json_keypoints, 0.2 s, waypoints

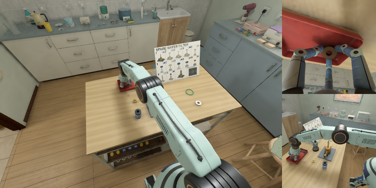R 761 112 828, 29 4 -96, 21 97 11, 37, tips 0 -26 146, 23 14 146, -23 13 146. Base. Camera 43 187 1553, 60 -19 -77, -30 -96 0
{"arm": {"points": [726.0, 107.4, 943.0, 755.1, 84.6, 825.3, 767.3, 139.6, 831.3], "thumb": [0.0, -25.6, 145.9], "index": [22.8, 13.5, 146.2], "middle": [-23.3, 13.2, 146.0]}, "base": [0.0, 0.0, 0.000]}

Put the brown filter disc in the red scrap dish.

{"arm": {"points": [725.8, 107.4, 942.5, 756.4, 91.7, 825.6, 765.4, 132.5, 830.1], "thumb": [0.0, -24.2, 143.9], "index": [18.9, 11.8, 143.7], "middle": [-18.9, 11.2, 143.1]}, "base": [0.1, 0.0, 0.000]}
